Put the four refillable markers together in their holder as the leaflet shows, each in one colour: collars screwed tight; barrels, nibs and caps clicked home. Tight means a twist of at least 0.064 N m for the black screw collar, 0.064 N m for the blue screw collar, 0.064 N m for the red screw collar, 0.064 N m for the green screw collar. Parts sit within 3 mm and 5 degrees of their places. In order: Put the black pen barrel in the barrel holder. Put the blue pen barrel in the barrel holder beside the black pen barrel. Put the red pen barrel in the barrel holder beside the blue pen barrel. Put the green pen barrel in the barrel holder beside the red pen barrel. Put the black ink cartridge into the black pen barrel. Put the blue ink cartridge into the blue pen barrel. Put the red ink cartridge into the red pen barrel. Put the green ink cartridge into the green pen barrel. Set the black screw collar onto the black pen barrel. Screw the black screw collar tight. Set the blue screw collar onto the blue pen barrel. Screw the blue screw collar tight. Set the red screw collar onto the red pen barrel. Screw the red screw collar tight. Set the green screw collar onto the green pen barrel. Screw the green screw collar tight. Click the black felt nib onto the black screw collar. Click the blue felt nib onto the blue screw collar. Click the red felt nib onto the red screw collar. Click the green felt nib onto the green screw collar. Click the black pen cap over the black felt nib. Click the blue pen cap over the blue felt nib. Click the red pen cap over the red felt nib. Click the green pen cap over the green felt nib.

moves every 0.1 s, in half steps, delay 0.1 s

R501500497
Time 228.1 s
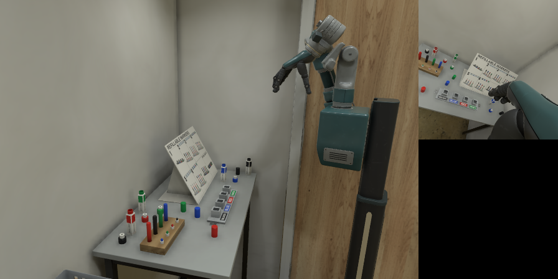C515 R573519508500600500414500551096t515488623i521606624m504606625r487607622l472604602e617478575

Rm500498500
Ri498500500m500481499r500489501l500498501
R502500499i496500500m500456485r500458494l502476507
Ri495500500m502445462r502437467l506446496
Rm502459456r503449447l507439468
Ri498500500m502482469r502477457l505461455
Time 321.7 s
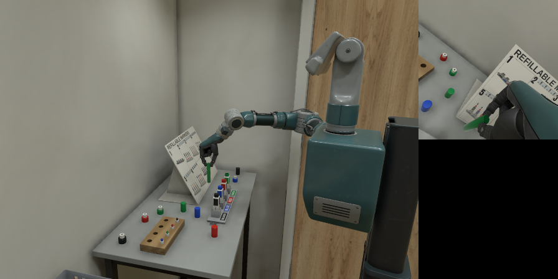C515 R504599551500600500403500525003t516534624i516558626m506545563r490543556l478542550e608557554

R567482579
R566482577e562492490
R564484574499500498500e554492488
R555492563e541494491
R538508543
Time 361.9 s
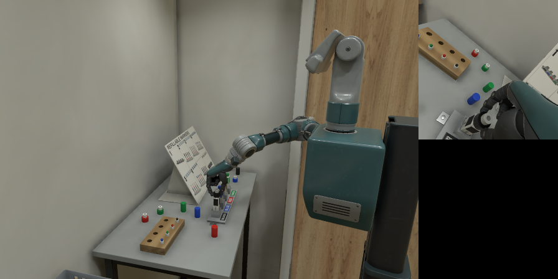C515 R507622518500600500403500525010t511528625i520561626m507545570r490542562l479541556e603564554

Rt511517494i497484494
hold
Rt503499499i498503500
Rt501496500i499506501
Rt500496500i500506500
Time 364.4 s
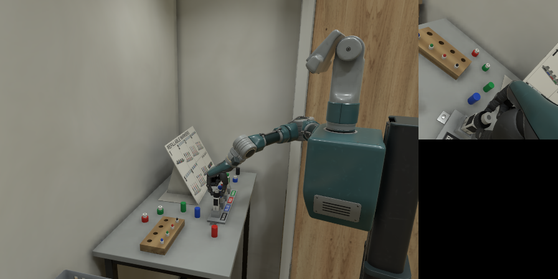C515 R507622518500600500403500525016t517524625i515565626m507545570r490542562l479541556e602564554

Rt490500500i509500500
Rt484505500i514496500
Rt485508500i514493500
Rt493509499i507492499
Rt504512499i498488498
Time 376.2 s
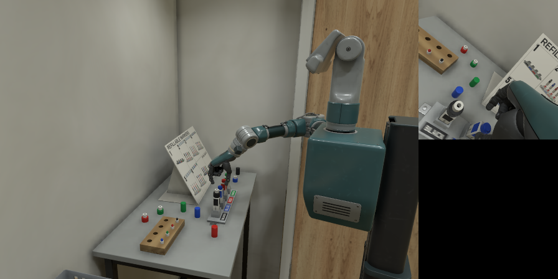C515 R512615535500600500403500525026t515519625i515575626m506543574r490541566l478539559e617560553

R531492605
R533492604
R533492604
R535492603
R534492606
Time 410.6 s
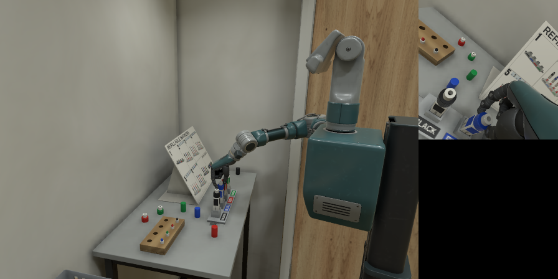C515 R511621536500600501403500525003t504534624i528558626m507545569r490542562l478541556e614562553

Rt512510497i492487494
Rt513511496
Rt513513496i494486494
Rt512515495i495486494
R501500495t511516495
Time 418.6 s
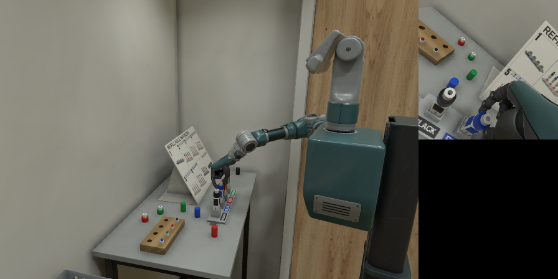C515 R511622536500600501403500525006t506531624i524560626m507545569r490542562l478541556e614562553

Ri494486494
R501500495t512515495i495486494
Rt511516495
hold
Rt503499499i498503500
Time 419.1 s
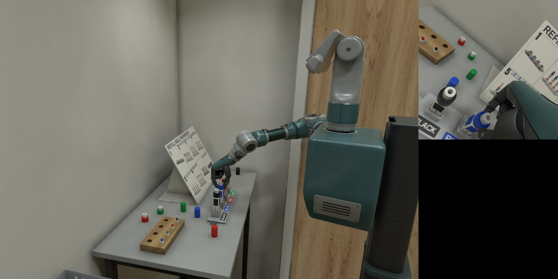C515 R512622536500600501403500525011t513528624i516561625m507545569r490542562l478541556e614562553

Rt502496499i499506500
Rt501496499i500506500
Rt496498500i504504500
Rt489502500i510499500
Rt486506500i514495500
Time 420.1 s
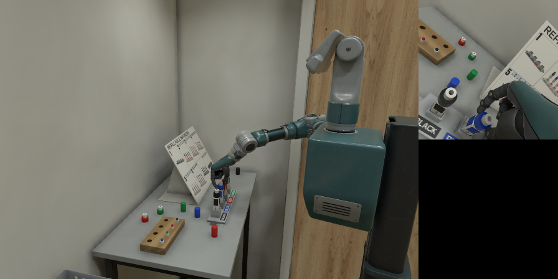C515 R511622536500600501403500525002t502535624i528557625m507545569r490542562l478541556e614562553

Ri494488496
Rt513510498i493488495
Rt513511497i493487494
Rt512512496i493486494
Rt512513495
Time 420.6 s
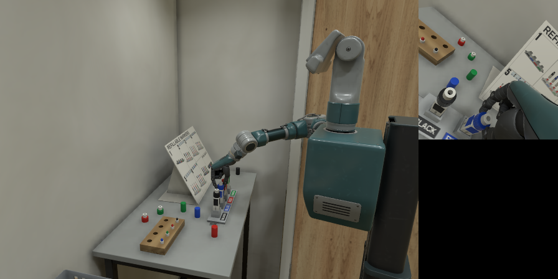C515 R511622536500600501403500525007t507531625i524560626m507545569r490542562l478541556e614562553

Rt512515495i495486494
Rt512516495i496485494
Rt511517495
Rt505499500i496502500
Rt504497499i498505500
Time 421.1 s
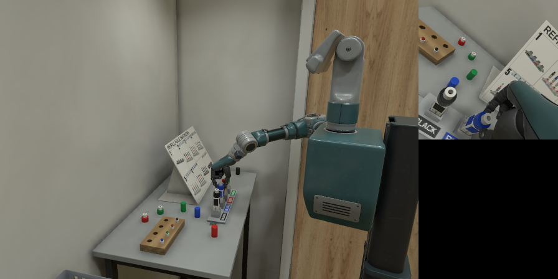C515 R511622536500600501403500524011t511527624i516561625m507545569r490542562l478541556e614562553

Rt504496500i499507500
Rt500497500i503505500
Rt493500500i509501500
Rt487505500i513496500
Rt486508500i513493500
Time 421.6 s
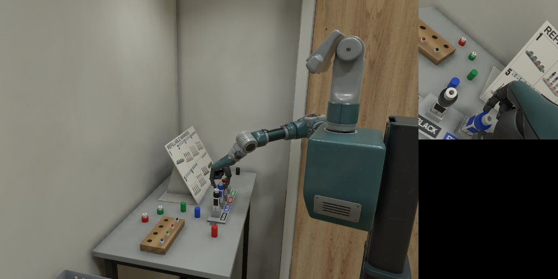C515 R511622536500600501403500524014t504526624i527565626m507545569r490542562l478541556e614562553

Rt493509500i507492500
Rt503511499i499489498
Rt511515498i492485495
Rt512515497i491484494
Rt513509499i493487495
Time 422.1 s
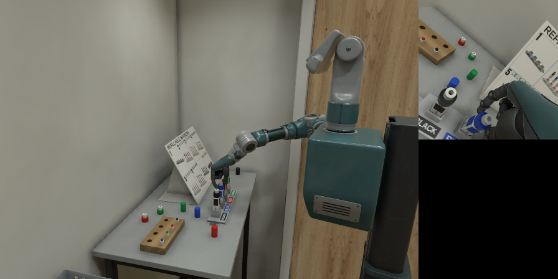C515 R511622536500600501403500525001t502535624i529558625m507545569r490542562l478541556e614562553

Ri493488495
Rt514509498
Rt514510497i493487494
Rt515511496i494487494
Rt515512496i494486494
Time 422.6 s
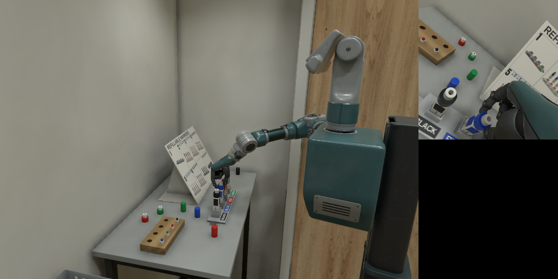C515 R511622536500600501403500524005t504532624i524559625m507545569r490542562l478541556e614562553

Rt515513495i495486494
hold
hold
Rt508509498i500491497
Rt506499500i498501499
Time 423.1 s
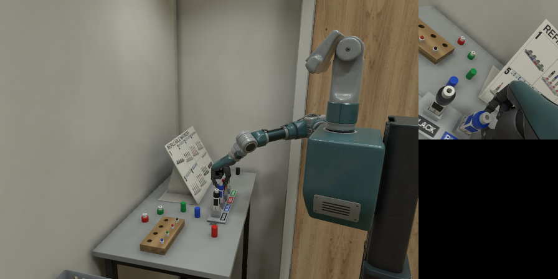C515 R512622537500600501403500525006t509532623i517559625m507545569r490542562l478541556e615562553

Rt506491501i498508501
hold
hold
hold
hold
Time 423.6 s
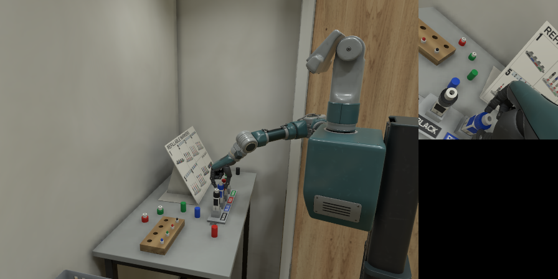C515 R511622536500600501403500524019t515522624i515567626m507545569r490542562l478541556e614562553

hold
Rt500501500i500501500m500500502r500499501l500500501
R501500497t500502501i500502500m499499504r499500502l501498503
hold
Rt500496500i500506500m500499503r500500502l501499502
R501498497t501495500i500506500l500500501
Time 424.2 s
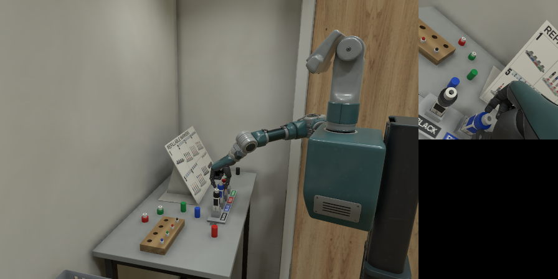C515 R511622536500600501403500525021t515522625i515571626m506543574r490541564l479539559e614562553

Rm500500501r500500501
Rt500498500r500499501
hold
Rr500499501
R501488497
R501466497
R491444494
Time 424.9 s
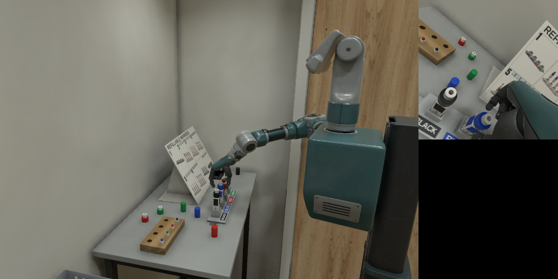C515 R511620536500600501403500525026t515519624i515575626m506544574r490540566l479539559e615561553

R471430487
R445442479e441482508
R422478472
R409510469
R406526466
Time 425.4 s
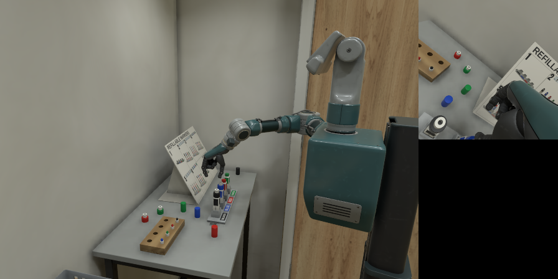C515 R499609532500600501403500524026t515519624i515575626m506544574r490540566l479539559e598559554

R408530467
R409534466
R408534467
R408534467
R408532467e407518463
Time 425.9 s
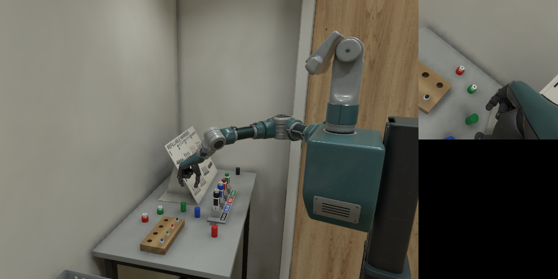C515 R472618523501600500403501525026t515519624i515575626m506544575r490540566l479539559e573564548

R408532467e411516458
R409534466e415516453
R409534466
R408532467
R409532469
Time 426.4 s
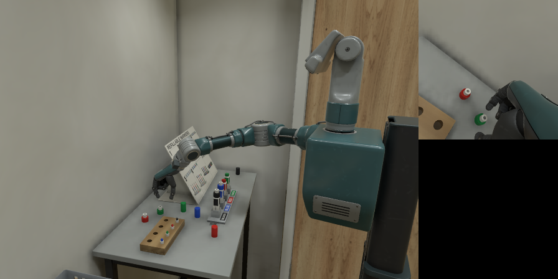C515 R450626515501600500403501525026t515519624i515575626m506544575r490540566l479539559e550568535

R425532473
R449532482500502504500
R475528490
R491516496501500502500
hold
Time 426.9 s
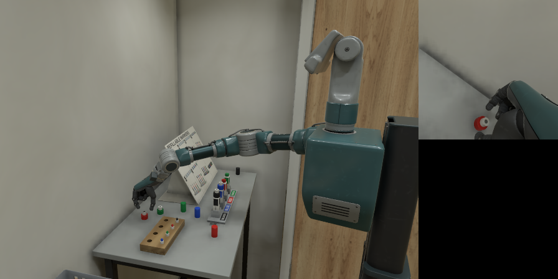C515 R436634510500600500403500525026t515519624i515575626m506544575r490540566l479539559e540573524

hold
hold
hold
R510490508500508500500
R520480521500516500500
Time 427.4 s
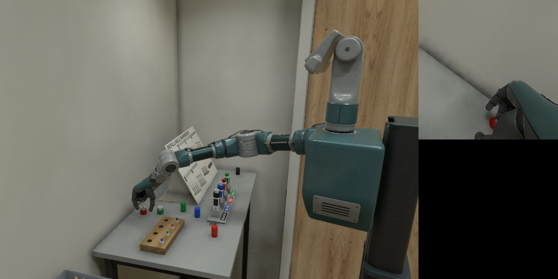C515 R436634511500600500403500525026t515519624i515575626m506544575r490540566l479539559e540573525

R531480535500526500500
R533490543500534500500e521488523
R518498541500538500500
R493498535502538499500
R464498526502538499500
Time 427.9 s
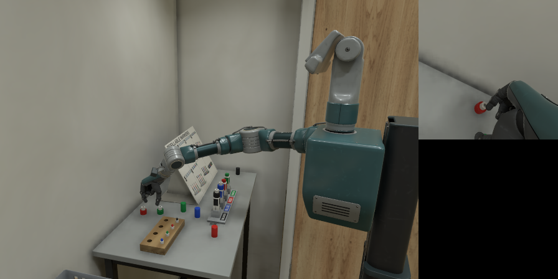C515 R441632522500600500415500553026t515519624i515575626m506544575r490540566l479539559e542571528

R449500520503536501500
R455510511501528502500
R471518506500518500500
R488514503
hold
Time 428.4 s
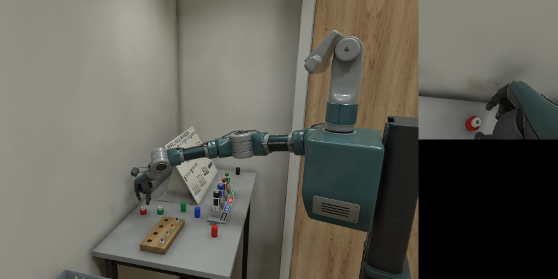C515 R431634525500600499429501570026t515519624i515575626m506544575r490540566l479539559e532573515

hold
hold
hold
R502520496
R505542497
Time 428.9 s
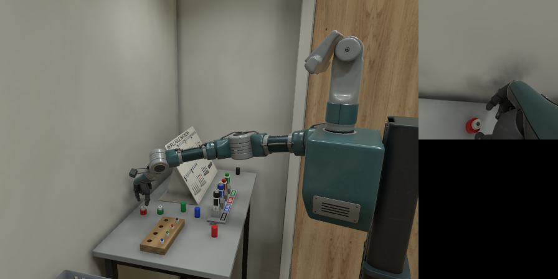C515 R431635525500600500429500570026t515519624i515575626m506544575r490540566l479539559e532573514

R505552497
R503542498
R502524496
hold
hold
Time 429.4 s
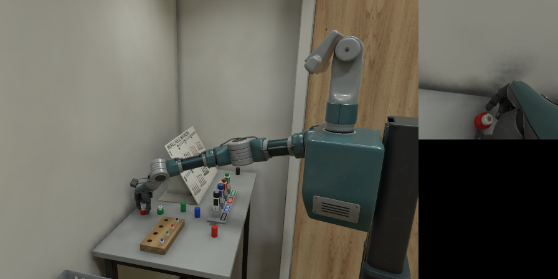C515 R432645525500600500429500570026t515519624i515575626m506544575r490540566l479539559e532578512

hold
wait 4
Rt500505500i500494500
hold
Rt500505500i500494500
Rt500505500i500494500
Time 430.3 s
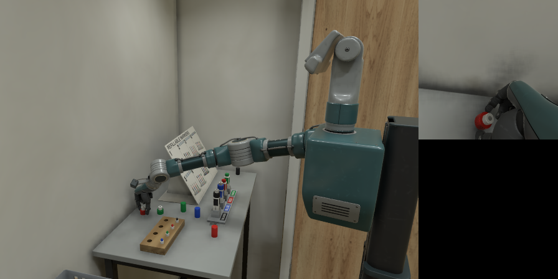C515 R432645525500600500429500570018t515524625i515569626m506544574r490540566l479539559e532578512

Rt500504500i500494500
Rt500505500i500494500
Rt500505500i500493500
Rt500505499i500493498m500500499
R503498498t501511497i502488496m500500497r500500497l500500498
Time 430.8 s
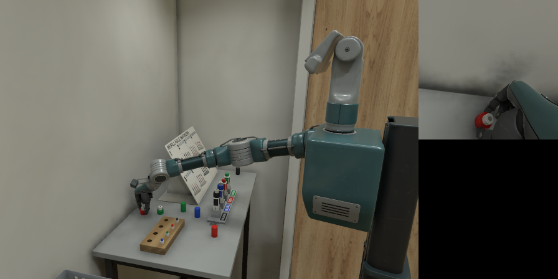C515 R432645525500600500429500570012t515526625i515563626m506544574r490540566l479539559e532578512

Rt502517495i503484494l501500497
R503484498t501517495m500500497r500500497
R505458497t501518495i502483495m500500497r500500497l501501497e501476513
R518430499m500500497r500500497e517458539
R539414499m500500497r500500497l500500498
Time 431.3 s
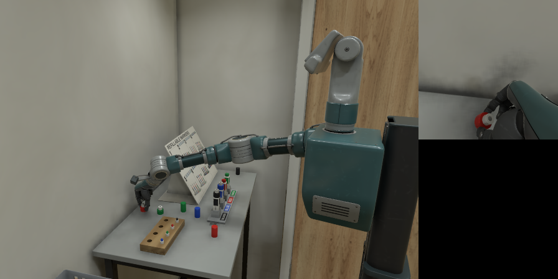C515 R434635525500600500429500570011t515527624i515563626m506544569r490540561l479540555e534573516

R565418503i503483494m500500497r500500497l500500498
R587432505
R602450510m500500497r500501498l500501498
R609460513
R610464515m500500497r500501498l500501498e589478565
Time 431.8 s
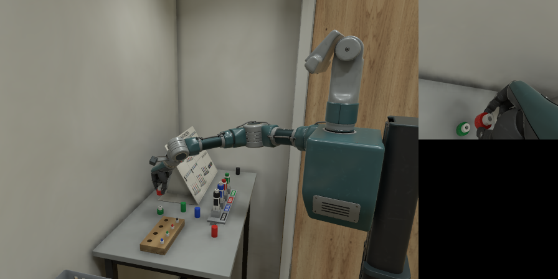C515 R455621528499600501429499570011t515527625i515563626m506544565r490540558l478541552e552566537

R610468520e591480557
R610472527e597480551
R609476532m500501499r499502499l500501499
R608480535
R606482539
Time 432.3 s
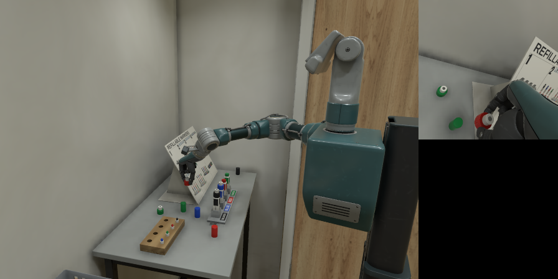C515 R485614536499600500429499570012t515527625i515563626m506545563r490542556l478542551e578561550

R604484544
R604488547
R600492549
R597494551e609484499
R581502544499500498500e592488493
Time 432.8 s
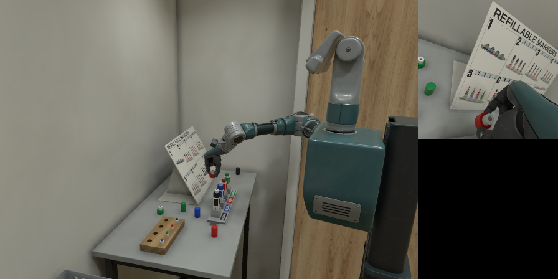C515 R509612549500600500428499570012t515527625i515563626m506545563r490542556l478542550e607559554

R558514530
R533520515
R513510506
hold
hold
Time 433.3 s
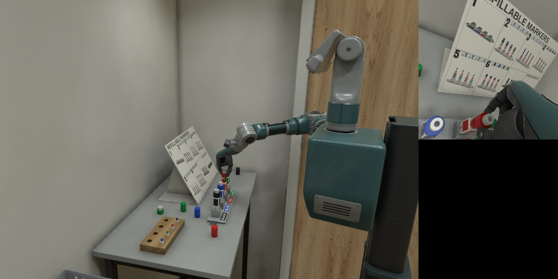C515 R517614554500600500428500570012t515527625i515563626m506545563r490542556l478542550e617559553

R501500497
R499502498
R499506498502500499500
R499508498
R499508498
R499508498
